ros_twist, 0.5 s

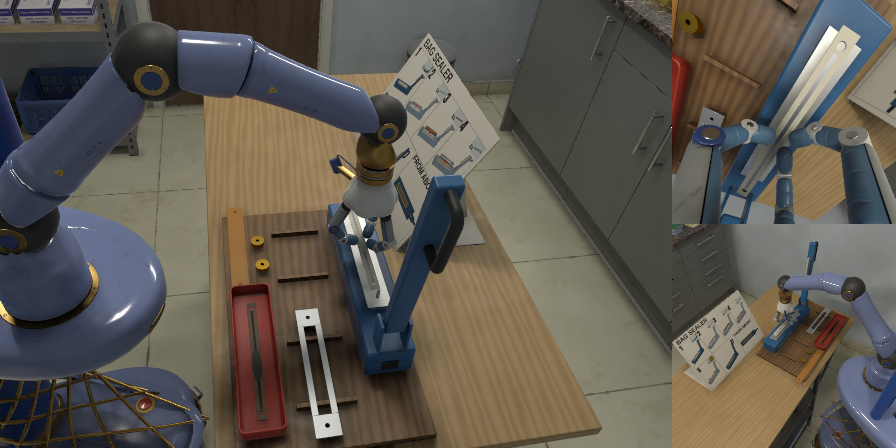R 561 199 111, 0 -2 -100, 92 38 -1, 16, tips 0 -19 133, 12 8 131, -12 8 131. Base. Camera 619 -518 818, -11 72 -68, 97 21 7

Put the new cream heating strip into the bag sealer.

twist: {linear: {x: 0.010, y: -0.002, z: 0.001}, angular: {x: -0.01, y: 0.00, z: 0.00}}
gripper: {position: 0.001}
thumb: {thumb_x: 0.000, thumb_y: 0.000, thumb_z: 0.000}
index: {index_x: 0.000, index_y: 0.000, index_z: 0.000}
middle: {middle_x: 0.000, middle_y: 0.000, middle_z: 0.000}
cmd_vel: {linear: {x: 0.000, y: 0.000}, angular: {z: 0.000}}
